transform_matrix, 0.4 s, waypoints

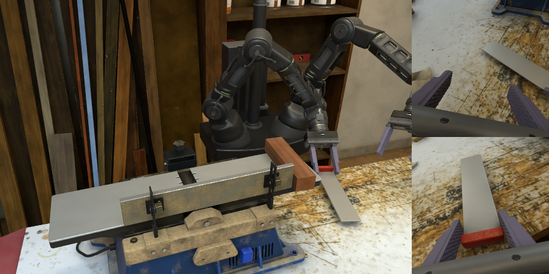R 437 80 34, 79 -21 -58, -26 -96 0, 60. L 568 220 153, 41 -63 -66, -91 -33 -25, 91. Camera 1299 -598 730, -84 24 -48, 28 96 -1
right matrix: 0.558 -0.264 0.787 0.437 -0.154 -0.965 -0.214 0.080 0.815 -0.001 -0.579 0.034; gripper: 0.060
left matrix: 0.062 -0.909 0.412 0.568 -0.703 -0.332 -0.628 0.220 0.708 -0.251 -0.660 0.153; gripper: 0.091

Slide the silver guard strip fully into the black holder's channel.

right matrix: 0.437 -0.097 0.894 0.512 -0.170 -0.985 -0.023 0.040 0.883 -0.142 -0.447 0.155; gripper: 0.045
left matrix: 0.062 -0.909 0.412 0.568 -0.704 -0.332 -0.628 0.220 0.708 -0.251 -0.660 0.153
